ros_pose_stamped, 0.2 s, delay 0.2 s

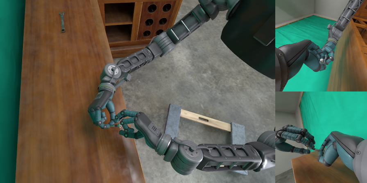R 735 -96 1055, 26 87 -42, 82 3 58, 0, tips 18 35 106, 20 50 107, 6 45 63, -10 43 56. L 700 -73 1082, 59 -58 -56, 21 78 -59, 29, tips 15 -24 124, 24 -69 126, 7 -69 125, -10 -40 66. Base. Camera 827 66 1629, -40 -33 -85, -78 62 13
right_pose: {position: {x: 0.7353, y: -0.0961, z: 1.0553}, orientation: {x: -0.467, y: -0.700, z: -0.517, w: 0.157}}
right_gripper: {position: 0.0000}
right_thumb: {thumb_x: 0.0178, thumb_y: 0.0348, thumb_z: 0.1060}
right_index: {index_x: 0.0196, index_y: 0.0501, index_z: 0.1066}
right_middle: {middle_x: 0.0065, middle_y: 0.0446, middle_z: 0.0626}
right_ring: {ring_x: -0.0100, ring_y: 0.0431, ring_z: 0.0561}
left_pose: {position: {x: 0.7002, y: -0.0735, z: 1.0825}, orientation: {x: -0.006, y: 0.882, z: -0.331, w: 0.334}}
left_gripper: {position: 0.0295}
left_thumb: {thumb_x: 0.0155, thumb_y: -0.0245, thumb_z: 0.1239}
left_index: {index_x: 0.0239, index_y: -0.0688, index_z: 0.1256}
left_middle: {middle_x: 0.0066, middle_y: -0.0691, middle_z: 0.1251}
left_ring: {ring_x: -0.0102, ring_y: -0.0403, ring_z: 0.0662}
base: {forward: 0.0000, left: 0.0000, turn_left: 0.000}

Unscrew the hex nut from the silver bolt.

right_pose: {position: {x: 0.7358, y: -0.0962, z: 1.0557}, orientation: {x: -0.467, y: -0.700, z: -0.517, w: 0.157}}
right_thumb: {thumb_x: 0.0211, thumb_y: 0.0530, thumb_z: 0.0968}
right_index: {index_x: 0.0246, index_y: 0.0302, index_z: 0.0867}
right_middle: {middle_x: 0.0064, middle_y: 0.0441, middle_z: 0.0628}
left_pose: {position: {x: 0.7016, y: -0.0733, z: 1.0840}, orientation: {x: 0.392, y: 0.790, z: -0.148, w: 0.447}}
left_gripper: {position: 0.0294}
left_thumb: {thumb_x: 0.0155, thumb_y: -0.0246, thumb_z: 0.1239}
left_middle: {middle_x: 0.0066, middle_y: -0.0690, middle_z: 0.1251}
left_ring: {ring_x: -0.0102, ring_y: -0.0408, ring_z: 0.0657}
base: {forward: -0.0001, left: 0.0000, turn_left: 0.000}
